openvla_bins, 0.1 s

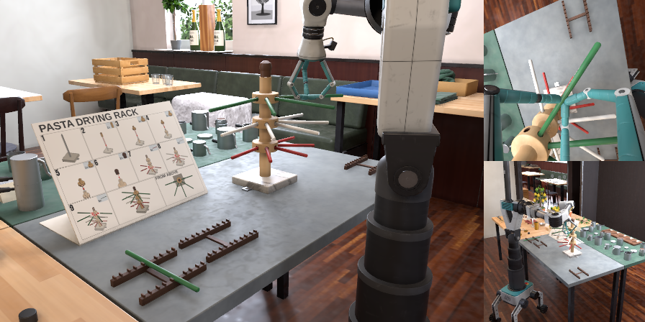R 198 -171 1313, -1 88 48, 5 48 -87, 4, tips 0 -13 166, 5 4 167, -4 4 167. Base. Camera 470, -1 -96 -29

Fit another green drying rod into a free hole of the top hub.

128 128 128 128 128 128 0 128 126 129 132 130 130 123 130 130 128 128 128
